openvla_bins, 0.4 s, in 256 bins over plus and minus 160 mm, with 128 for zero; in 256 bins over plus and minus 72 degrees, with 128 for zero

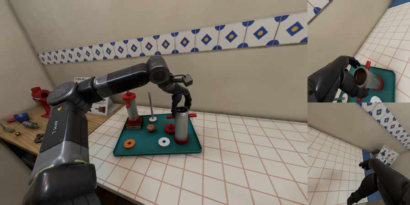R 496 67 105, 11 89 45, 72 -38 58, 96, tips 15 -12 123, 21 106 124, 4 106 125, -13 107 122, -28 104 102. L 121 32 501, 11 89 45, -75 37 -55, 77, tips 15 -1 125, 24 -92 125, 6 -93 126, -10 -40 66, -21 -39 60. Head 47 21. Camera 1303, -11 -88 -46

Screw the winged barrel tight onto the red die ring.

128 128 128 128 128 128 255 128 128 128 128 128 128 128 128 128 128 128 128 128 128 128 128 128 128 120 59 93 203 128 128 128 128 128 128 128 128 128 128 128 128 128 128 128 128 128
